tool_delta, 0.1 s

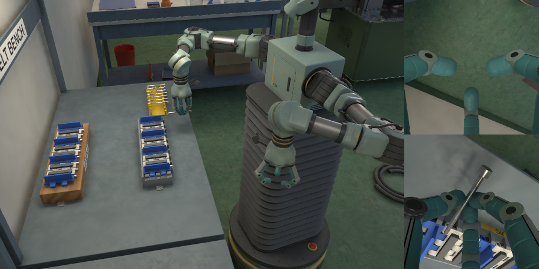R -99 846 1365, -1 100 0, 18 0 -98, 3, tips 0 -17 146, 6 2 148, -6 2 148. L 220 750 803, 0 100 -1, 26 1 97, 36, tips 0 26 132, 23 -13 132, -22 -13 132. Base. Camera 942, -1 58 81, 100 1 0

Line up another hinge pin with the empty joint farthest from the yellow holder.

R497585497500500500497t500503499i492497496m508497495 L500500500500500500499t500501500i500500500m500500500 B500500500
